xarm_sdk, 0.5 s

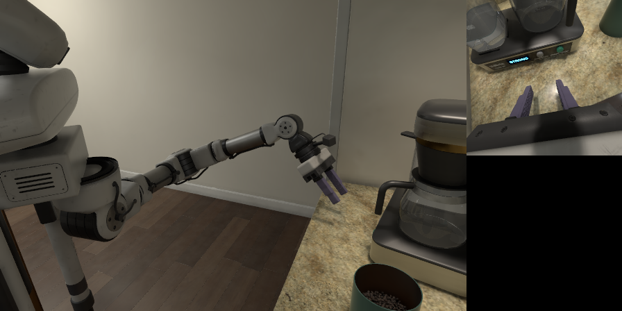R 830 -49 79, 36 -57 -74, -84 -54 0, 46. Camera 355 -624 490, 29 88 -38, 94 -33 -5
arm.set_servo_cartesian([830.3, -48.6, 79.3, 179.7, -42.2, -57.0])
arm.set_gripper_position(358)

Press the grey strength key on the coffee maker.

arm.set_servo_cartesian([819.6, -31.0, 100.4, 179.5, -42.2, -56.8])
arm.set_gripper_position(850)
